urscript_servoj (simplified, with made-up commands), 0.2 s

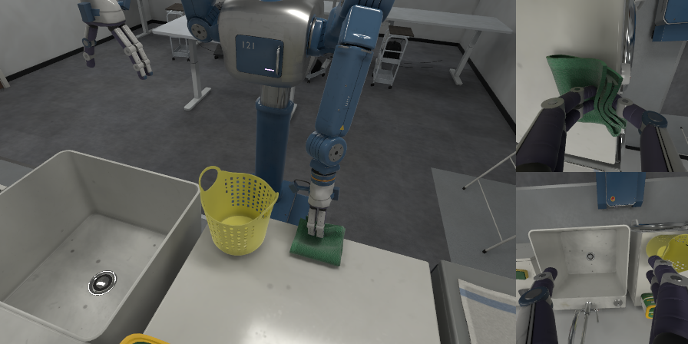R joints 161 0 84 0 -76 -90, 547 -225 392, 0 0 -100, 0 100 0, 126, tips 0 -75 146, 12 74 147, -12 74 147. L joints 128 10 105 -55 -14 39, 557 304 39, 20 13 -97, -98 10 -19, 17, tips 0 18 146, 12 -15 147, -12 -16 147. Torso joints 774. Camera 1067 277 650, -72 -21 -66, -31 95 4
right: servoj([2.8098, 0.0004, 1.4741, -0.0003, -1.3195, -1.5708])
right: rq_move(0)
right: set_thumb([0.000, -0.075, 0.146])
right: set_index([0.012, 0.074, 0.147])
right: set_middle([-0.012, 0.074, 0.147])
left: servoj([2.2332, 0.1809, 1.8389, -0.9613, -0.2522, 0.6818])
left: rq_move(221)
left: set_thumb([0.000, 0.018, 0.146])
left: set_index([0.012, -0.015, 0.147])
left: set_middle([-0.012, -0.016, 0.147])
set_torso([0.774])

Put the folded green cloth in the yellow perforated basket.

left: servoj([2.2347, 0.1946, 1.8333, -0.8642, -0.2602, 0.5650])
left: rq_move(241)
left: set_thumb([0.000, 0.013, 0.146])
left: set_index([0.012, -0.009, 0.147])
left: set_middle([-0.012, -0.010, 0.147])
